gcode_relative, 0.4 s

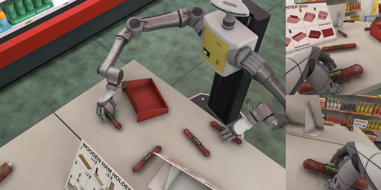R 820 6 23, 3 47 -88, 99 12 11, 47, tips 13 19 134, 25 83 136, 7 83 135, -11 83 131. L 338 411 23, 20 -43 -88, -96 -27 -9, 46, tips 13 -20 134, 25 -82 136, 7 -82 135, -12 -83 131. Base. Camera 1235 1050 1512, -33 -55 -76, -86 51 0

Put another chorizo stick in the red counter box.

T1 G91 G1 X-0.4 Y0.3 Z-0.1 A0.0 B0.0 C0.0 S35.5
T1 M100 (thumb) 1.0 6.3 -0.7
T1 M100 (index) 0.0 -7.2 0.0
T1 M100 (middle) 0.0 -6.2 0.0
T1 M100 (ring) 0.0 -6.1 0.0
T2 G91 G1 X0.0 Y0.0 Z0.0 A0.0 B0.0 C0.0 S34.0
T2 M100 (thumb) 0.8 -5.7 0.0
T2 M100 (index) 0.0 6.7 0.0
T2 M100 (middle) 0.0 5.2 0.0
T2 M100 (ring) 0.0 5.1 0.0
